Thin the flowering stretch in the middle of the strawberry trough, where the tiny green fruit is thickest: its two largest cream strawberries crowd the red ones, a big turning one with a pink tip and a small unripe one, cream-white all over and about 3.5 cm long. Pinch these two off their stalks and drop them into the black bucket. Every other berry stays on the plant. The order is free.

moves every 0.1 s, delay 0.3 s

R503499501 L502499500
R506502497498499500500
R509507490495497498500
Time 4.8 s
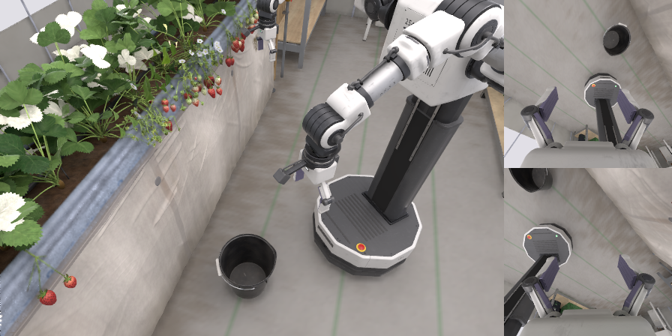C548 R512679572500600500456500590096e564609629 L533657371500600500456500590096e596568402

R514513481491496497500
R519517472487495496492
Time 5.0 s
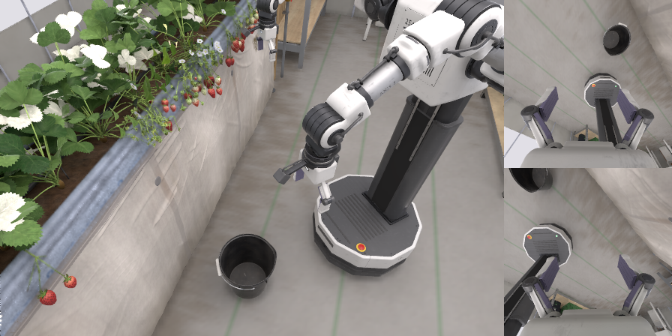C548 R512679572500600500455500590096e564608629 L533657371500600500455500590096e596568402

R521520465483496496500
R520521462481497496484
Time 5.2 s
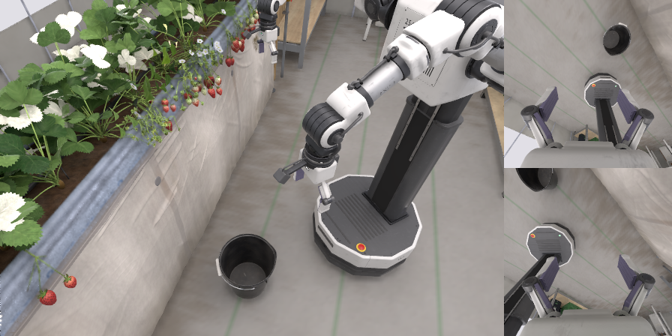C548 R514681569502600496453505588096e564608629 L533657371500600500455500590096e596568402

R517520461481500497500
R513519461481503499490
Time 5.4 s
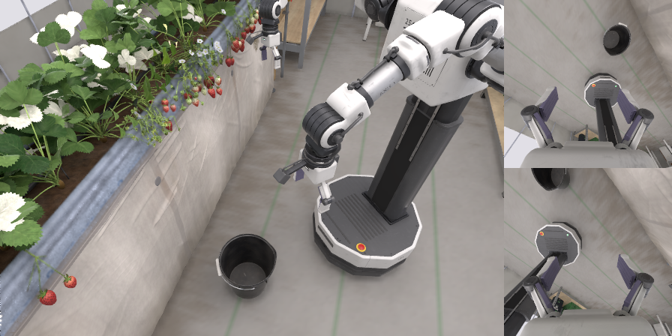C548 R518685562505599486450515586089e562605628 L533657371500600500455500590096e596568402

R507518464482506502500
R501517469483509504491
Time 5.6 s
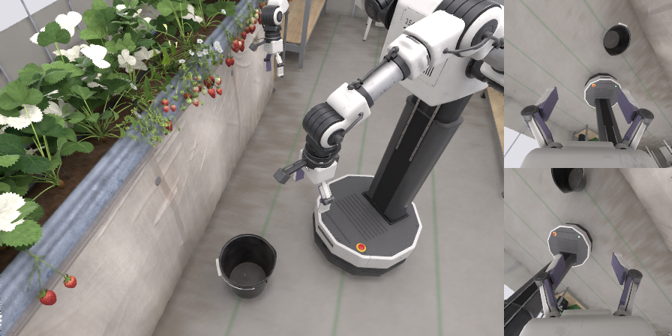C548 R522690554509596473450528582079e559601625 L533657371500600500455500590096e596568402

R495516476486511506500
R490515482489512508500
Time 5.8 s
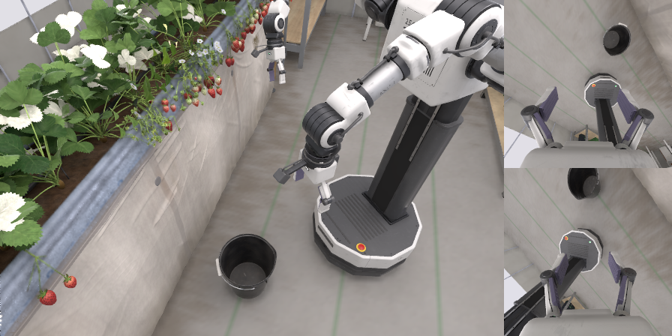C548 R524695546508591460452538579069e554596620 L532657371500600500455500590096e596568402

R485515488492513510491
R480516494495513512500
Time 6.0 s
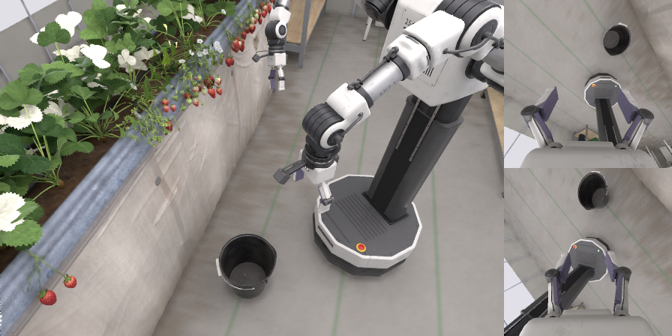C548 R523699540502587450457546577060e550594615 L533657371500600500455500590096e596568402

R478515498498514513493
R477514503500514514500
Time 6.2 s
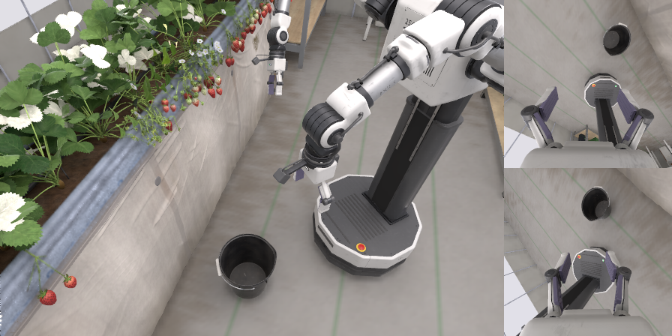C548 R520702536493583445461549578057e545594611 L533657371500600500455500590096e596568402

R476512508502513516494
R475510512503512516500
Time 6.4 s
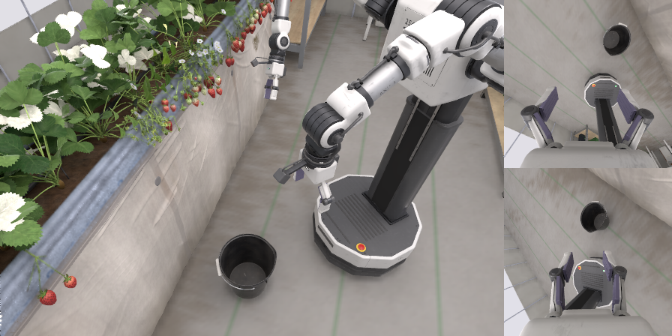C548 R515706535481580443464548580048e541594606 L533657371500600500455500590096e596568402

R475509515505512516500
R477507516506511516500
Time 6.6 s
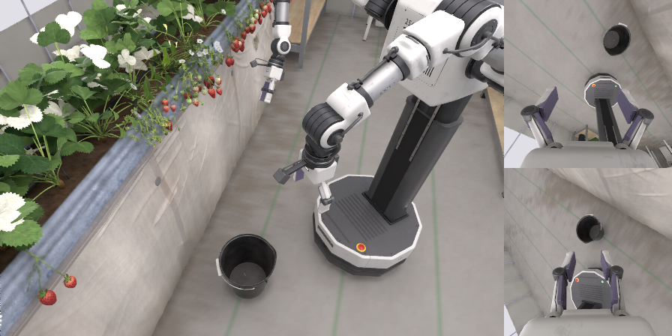C548 R510709536468578446467544583040e537596601 L532657371500600500455500590096e596568402

R478504517507510516500
R478501518508509516500
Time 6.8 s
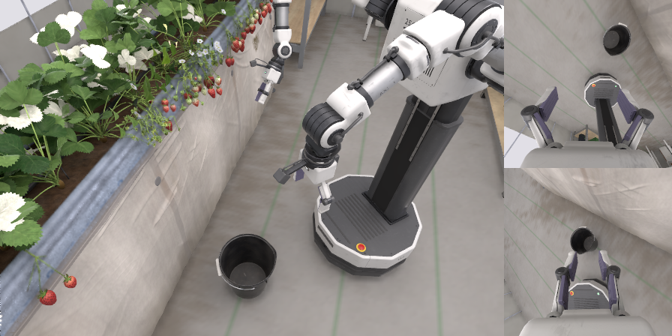C548 R504711539455575451470539587037e534598597 L533657371500600500455500590096e597568402

R480499518509509516500
R481498519509509517500
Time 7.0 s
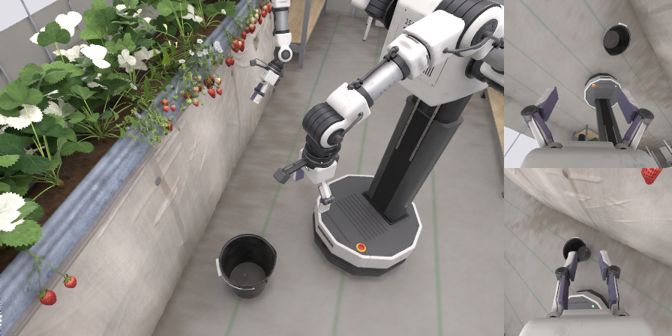C548 R500713542444571458473532591037e532600593 L533657371500600500455500590096e597568402

R483496519510508516500
R484493518510508516500
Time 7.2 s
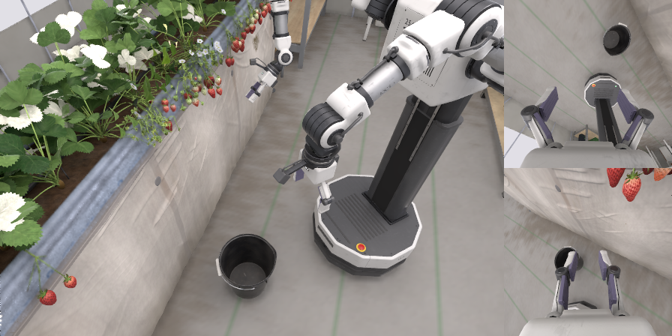C548 R495713546434567466475524594037e530601589 L533657371500600500455500590096e597568402

R486491518510507516500
R487489517511507516500
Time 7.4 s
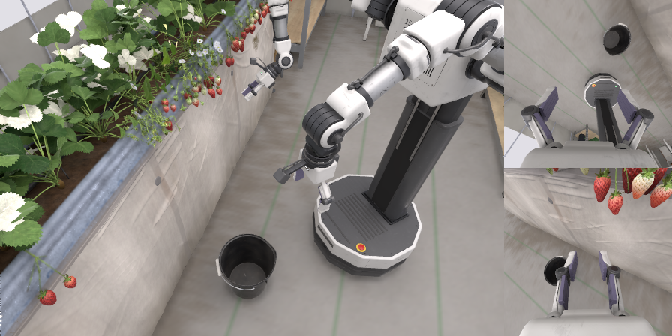C548 R491713550424560474479515597037e527604585 L533657371500600500455500590096e597567402

R489488516511507516500
R490485515511506516500
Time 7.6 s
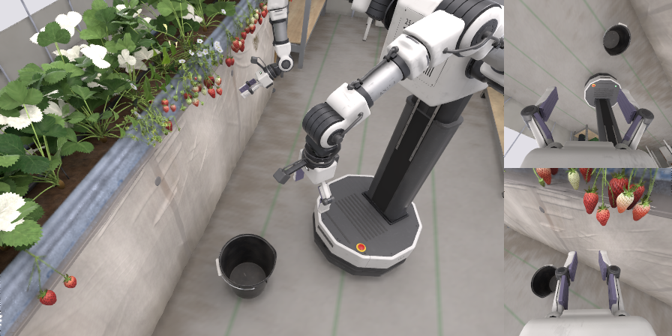C548 R487712554417553482483506598037e526606582 L533657371500600500455500590096e597567402

R492484514511506516500
R494484512511506515500
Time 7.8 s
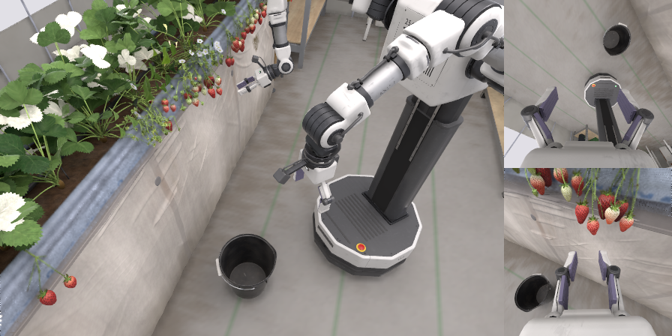C548 R484710557411545490487497599037e525608579 L533657371500600500455500590096e597567402

R495485510509505513500
R497487507507504510500
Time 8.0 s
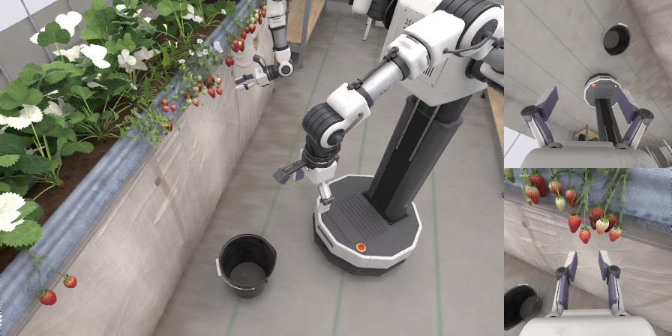C548 R482707561406535496492488599037e524610576 L533657371500600500455500590096e597567402

R499491504505503507500
R501495502
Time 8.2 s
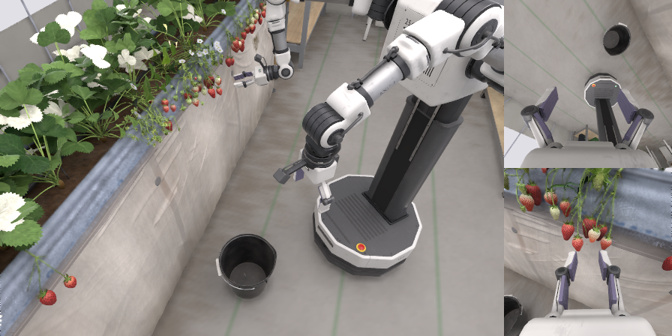C548 R481704563403526502497480598037e523612573 L533657371500600500455500590096e597567402

hold
hold
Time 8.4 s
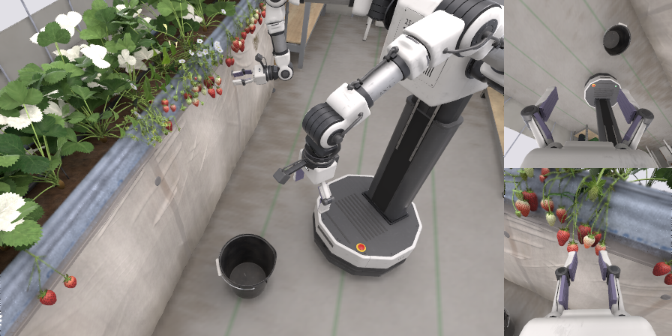C548 R480701564402519506501476597037e522613571 L533657371500600500455500590096e597567402

hold
hold
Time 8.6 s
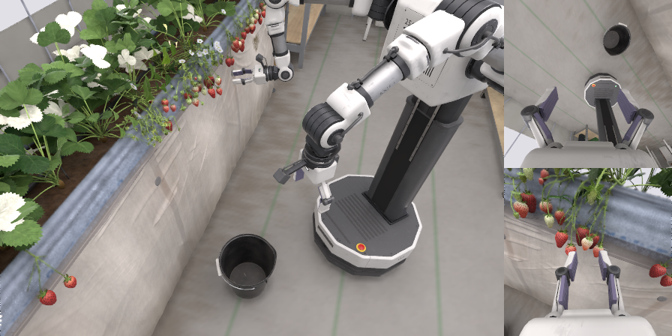C548 R480701565402518507502474597037e522614570 L533657371500600500455500590096e597567402

hold
R502498499
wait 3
R493500501
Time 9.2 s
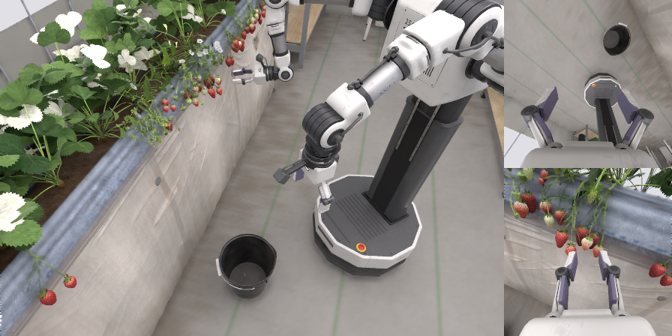C548 R480701565402518507502475597037e522614570 L533657371500600500455500590096e597567402

R485501501
R479502501500499501500
R476503500
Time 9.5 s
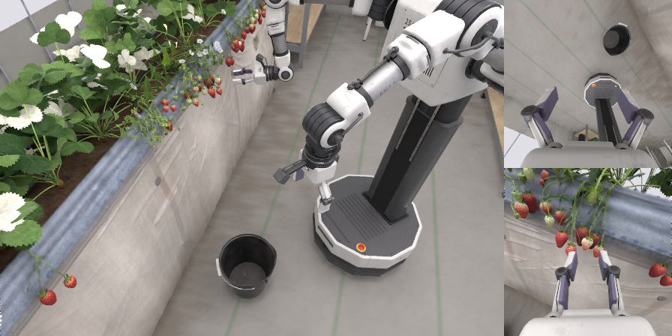C548 R480701565402518507502475597037e522614570 L533657371500600500455500590096e597567402

R477503501
R481502501
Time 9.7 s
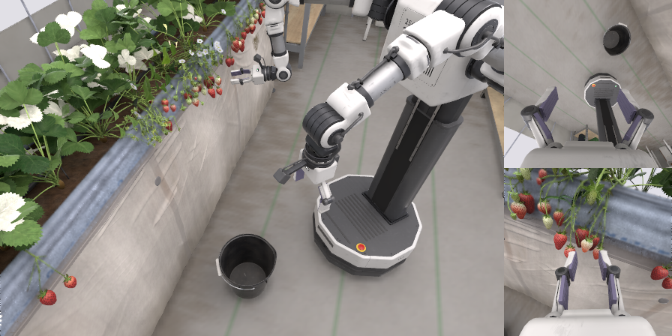C548 R477701565402518507502475597037e522614570 L533657371500600500455500590096e597567402

R485501500
R487501500
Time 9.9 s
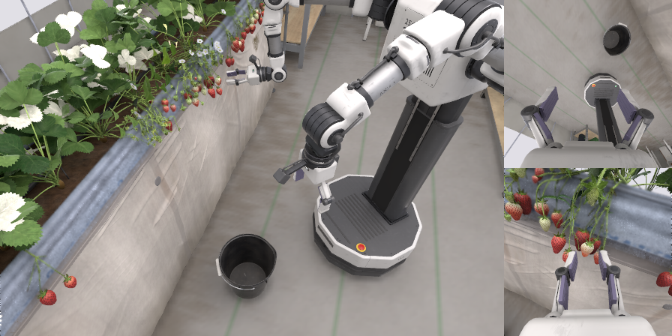C548 R471702565402517506502475597037e521615568 L533657371500600500455500590096e597567402

R488501500
R491500500
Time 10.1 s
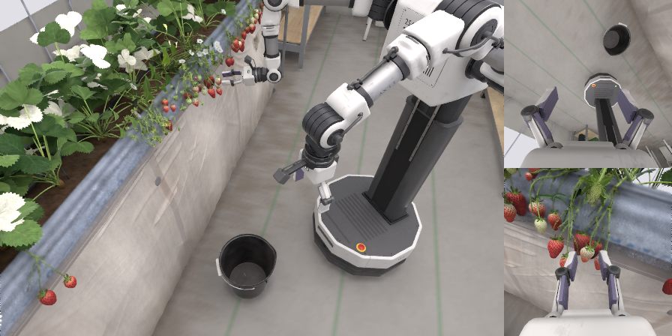C548 R467703566402517506502475597037e521616567 L532657371500600500455500590096e597567402

R495499500
hold
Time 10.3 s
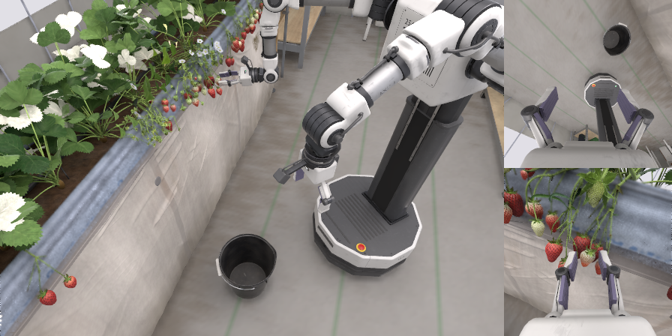C548 R464704566402517506502475597037e521616566 L533657371500600500455500590096e597567402

hold
R502499500500500500486
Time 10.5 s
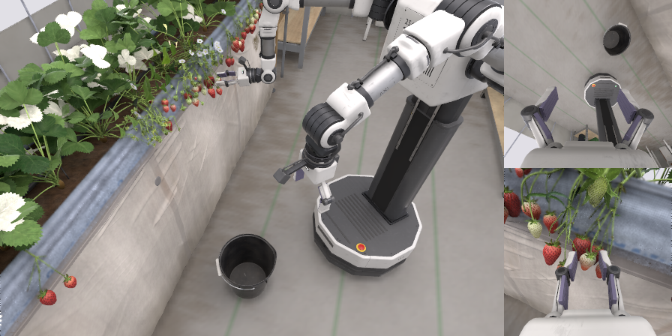C548 R461704566402517506501475597037e521616566 L533657371500600500455500590096e597567402

hold
hold
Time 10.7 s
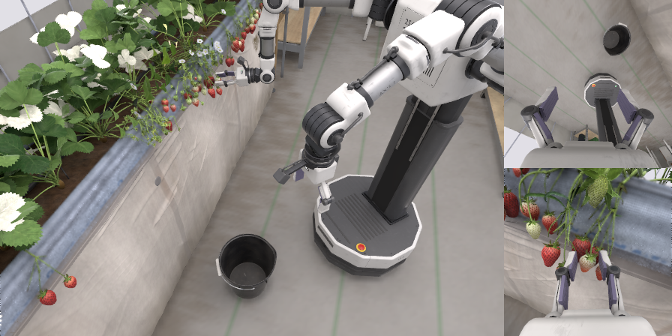C548 R461704566402517506502475597037e521616566 L533657371500600500455500590096e597567402

hold
hold
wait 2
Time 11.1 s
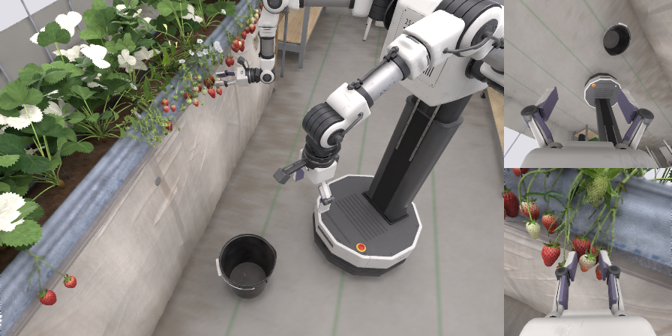C548 R461704566402517506501475597037e521617566 L533657371500600500455500590096e597567402

hold
hold
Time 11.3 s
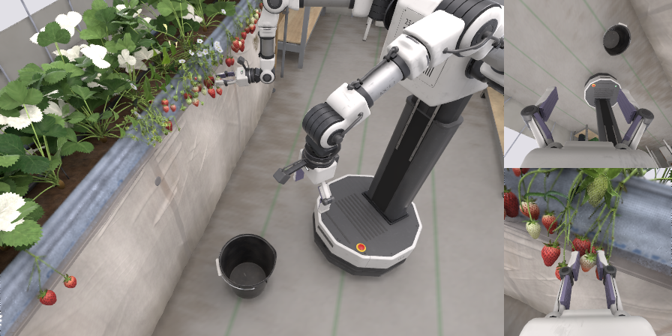C548 R461704566402517506501475597027e521617566 L533657371500600500455500590096e597567402

hold
R507499499
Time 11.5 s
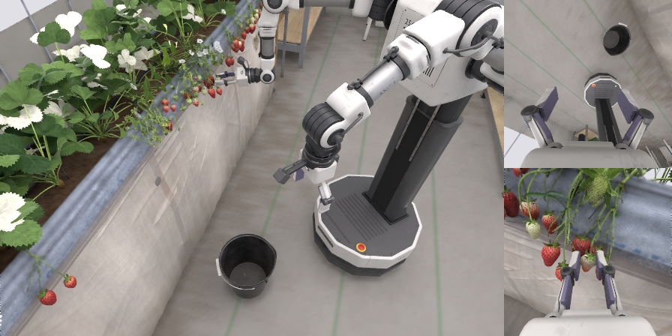C548 R461704566402517506502475597025e521616566 L533657371500600500455500590096e597567402

R514500499
R521502498
R528504497
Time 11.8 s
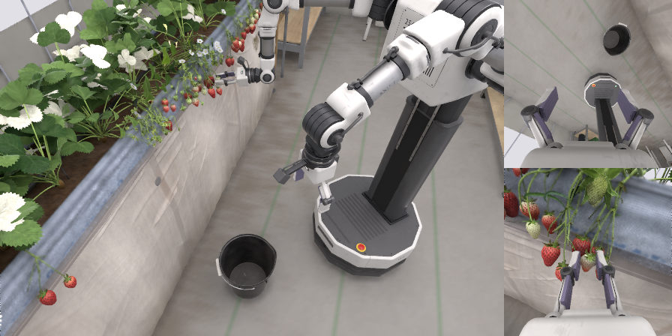C548 R461704566402517506502475597025e521616566 L533657371500600500455500590096e597567402

R536504497
R540505498
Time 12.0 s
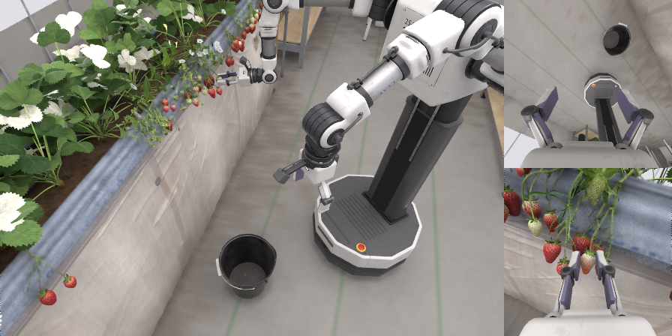C548 R464705566402517506502475597026e521616566 L532657371500600500456500590096e597567402

R536505499
R527504499
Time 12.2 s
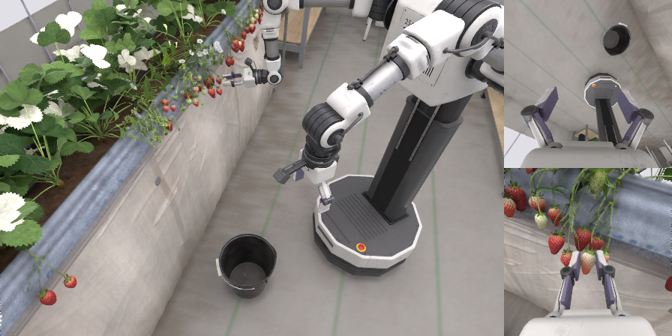C548 R470706565402517506502475597025e521617566 L533657371500600500455500590096e597567402

R515502499
R506500499
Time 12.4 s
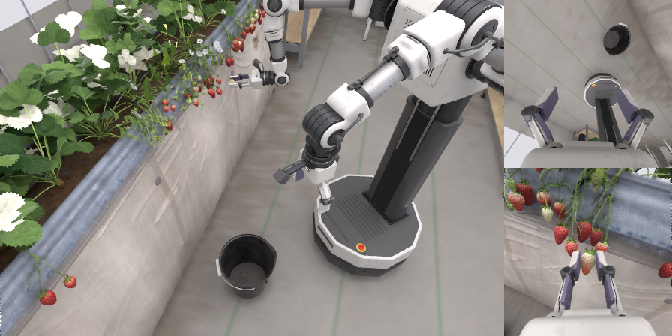C548 R478707565402517506501475597025e521619566 L533657371500600500455500590096e597567402

hold
hold
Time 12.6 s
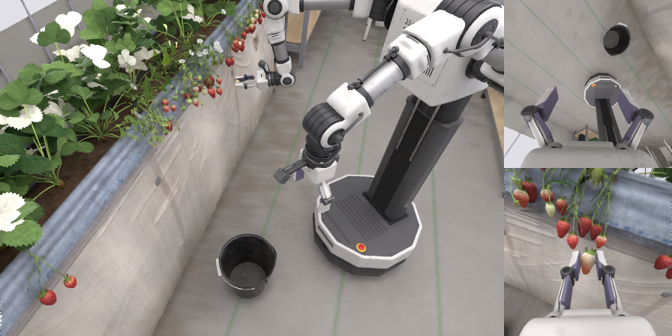C548 R483708565402517506501475597025e521621565 L533657371500600500455500590096e597567402

R501499500 L502500500
R501502500e500503497 L502503500e498508499
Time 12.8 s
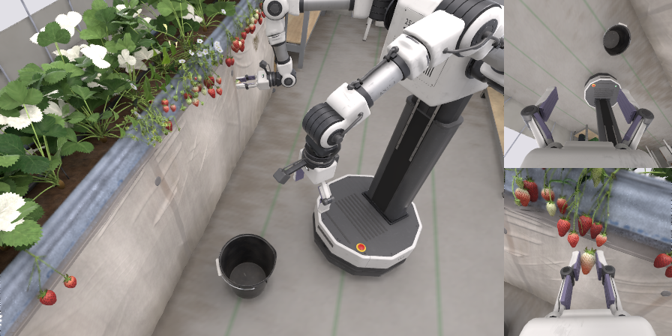C548 R484708564402517506501475597025e521622565 L532657371500600500455500590096e597567402

R501505499e500507497 L502506499e498512499
R501509499e500511498 L502510499e498516499
R501512500e500514498 L501513499e498519499
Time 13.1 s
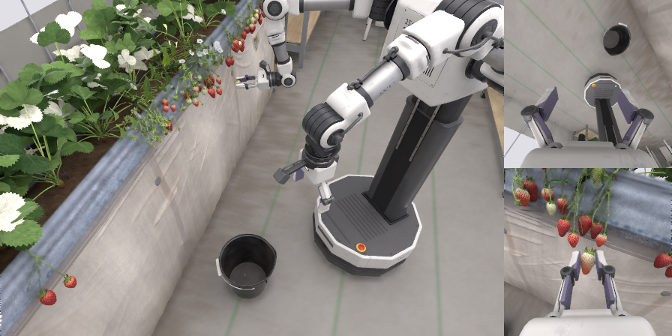C548 R484708564402517506501475597025e521622565 L532657371500600500455500590096e596567402

R501516500e500517498 L502517500e498522499
R502519500e500520498 L502519500e498524499
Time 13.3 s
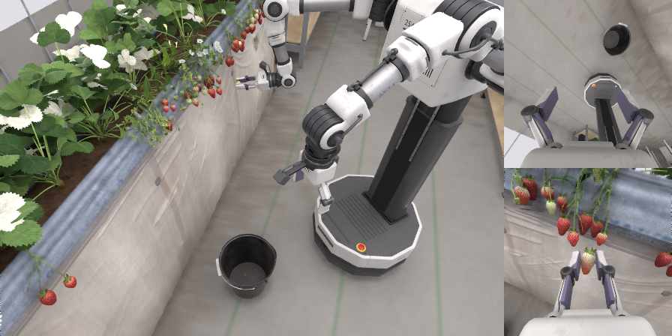C548 R484710564402517506501475597025e521624565 L533659371500600500455500590096e596569402

R502522500e500524496 L502523500e497527499
R501524500e500526494 L501525500e496527498
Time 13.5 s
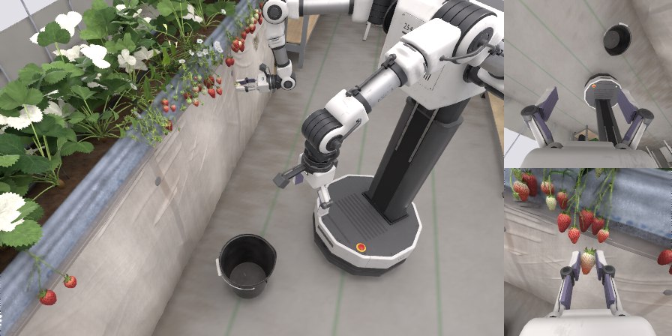C548 R483712564402517506501475597025e521626565 L532662371500600500455500590096e596572402

R501522499e500524495 L502523500e497526498
R502521499e500522497 L502521500e498526499
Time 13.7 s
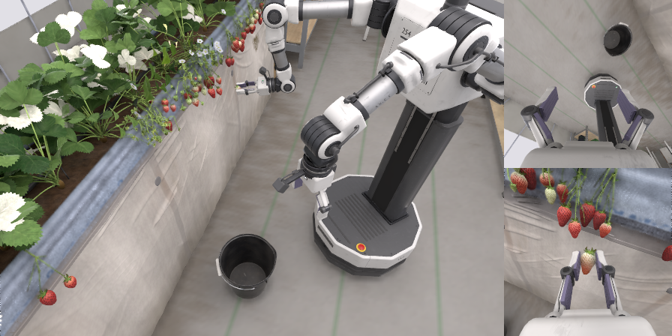C548 R484717564402517506501475597025e521631565 L533666371500600500455500590096e596576402

R502520500e500522498 L502521499e498526499
R501519500e500520499 L502520500e498525499
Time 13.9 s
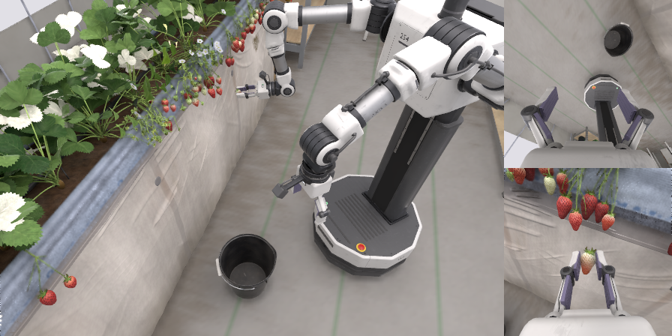C548 R483722564402517506501475597025e521636564 L532671371500600500455500590096e596581402

R501518500e500520499 L502519500e498525499
R501519500e500521498 L502520500e498526499
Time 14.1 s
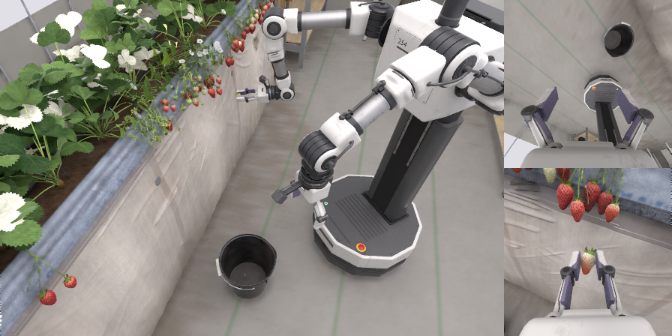C548 R484727564402517506501475597025e521641563 L532676371500600500455500590096e596585402

R501520500e500522497 L501521499e498526498
R501520499e500521497 L501520499e498525499
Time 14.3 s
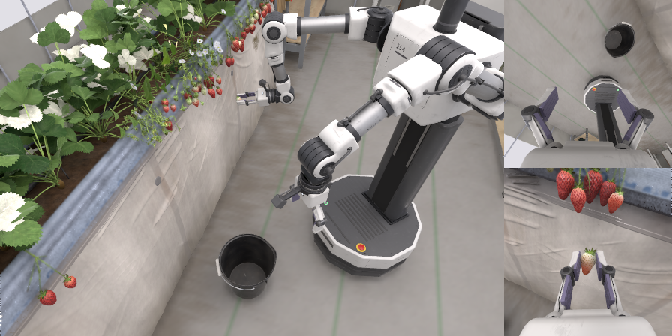C548 R484731564402517506501475597025e521645563 L533681371500600500455500590096e596590402

R502519499e500521498 L502520500e498525499
R501519500e500521498 L502521500e498525499
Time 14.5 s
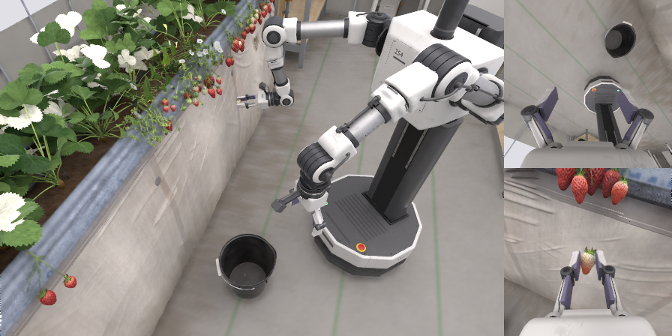C548 R484736564402517506502475597025e521650564 L533685371500600500455500590096e596594402

R501518500e500520499 L502519500e498524499
R501518500e500520499 L502518500e498524499
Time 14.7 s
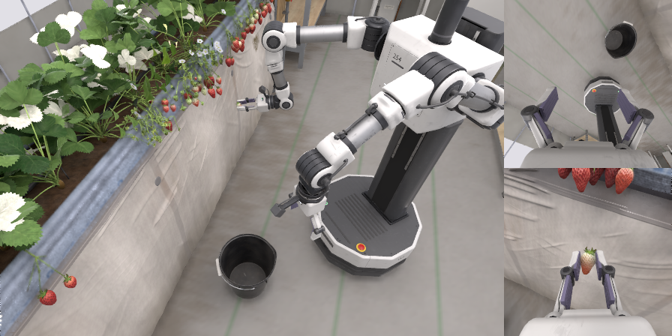C548 R484740564402517506502475597025e521654563 L532689371500600500455500590096e596599402

R501518500e500520499 L502518500e499524499
R501520500e500522498 L502521500e498526499
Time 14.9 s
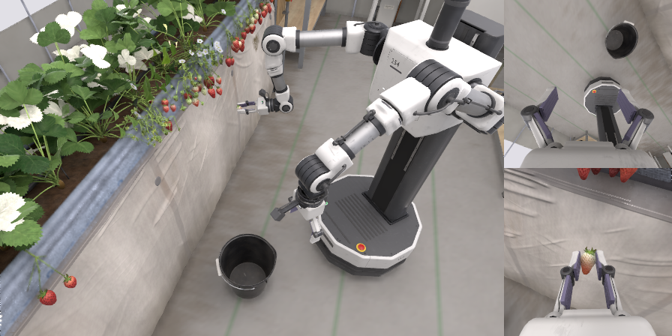C548 R484744564402517506502475597025e521658563 L533694371500600500455500590096e596603402

R501520499e500522498 L501521499e498526499
R502522499e500523497 L501523499e497527499
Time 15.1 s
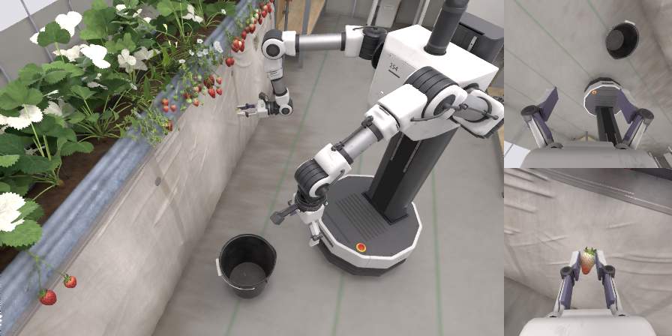C548 R484749564402517506502475597025e521663564 L533698371500600500455500590096e596607402

R501521500e500522498 L501522500e498526499
R501519500e500521499 L502520500e498525499
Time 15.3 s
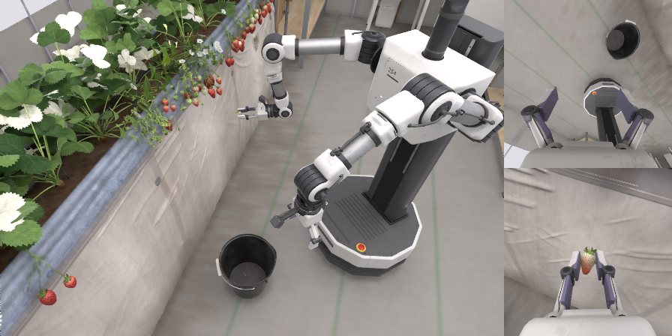C548 R483753564402517506502475597025e521667564 L533702371500600500455500590096e596612402

R501520500e500522498 L502521500e498525499
R501518500e500520499 L502518500e498524499
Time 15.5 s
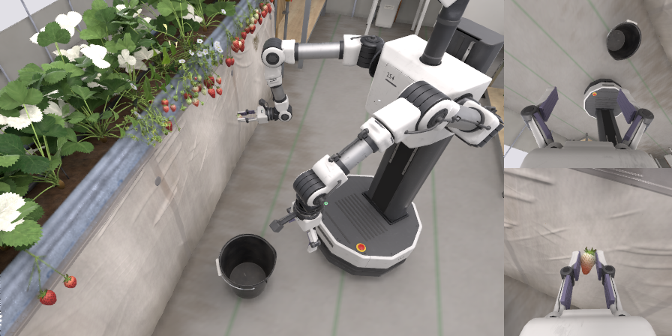C548 R484758564402517506501475597025e521672563 L533707371500600500455500590096e596617402

R501519500e500521498 L501520500e498525499
R501519500e500521498 L501519500e498525499
